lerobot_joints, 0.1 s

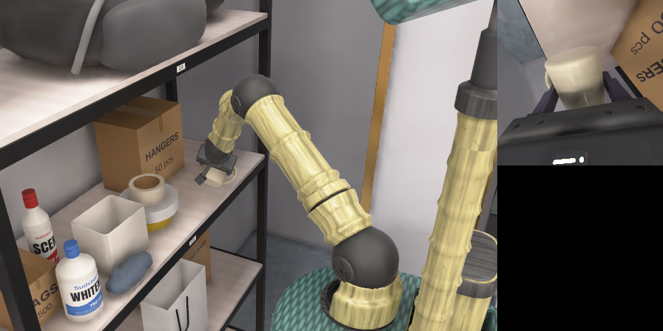R joints 30 55 -8 86 68 -13 -21, 615 -460 1158, 40 -62 -68, 91 25 32, 78. Torso joints 924. Camera -38 691 1887, 37 -79 -48, -91 -42 0
{"j1.pos": 30.0, "j2.pos": 55.1, "j3.pos": -7.8, "j4.pos": 86.0, "j5.pos": 67.5, "j6.pos": -12.8, "j7.pos": -21.1, "grip.pos": 71, "t1.pos": 923.8}

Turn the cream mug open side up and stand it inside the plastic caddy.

{"j1.pos": 36.5, "j2.pos": 55.0, "j3.pos": 3.0, "j4.pos": 88.7, "j5.pos": 52.7, "j6.pos": -22.8, "j7.pos": -15.4, "grip.pos": 62, "t1.pos": 924.1}
